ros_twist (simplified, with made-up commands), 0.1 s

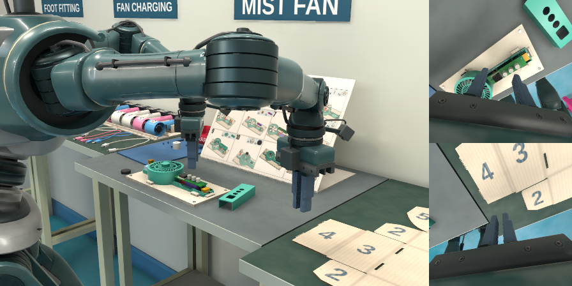R 439 -339 98, 0 0 -100, 3 -100 0, 10. L 406 53 79, 0 1 -100, -54 -84 0, 49. Base. Camera -109 -980 452, 47 84 -27, 87 -49 0

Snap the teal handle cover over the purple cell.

right_twist: {linear: {x: 0.000, y: 0.000, z: 0.000}, angular: {x: 0.00, y: 0.00, z: 0.00}}
right_gripper: {position: 0.010}
left_twist: {linear: {x: 0.034, y: -0.091, z: 0.001}, angular: {x: -0.04, y: -0.07, z: 0.69}}
left_gripper: {position: 0.049}
cmd_vel: {linear: {x: 0.000, y: 0.000}, angular: {z: 0.00}}
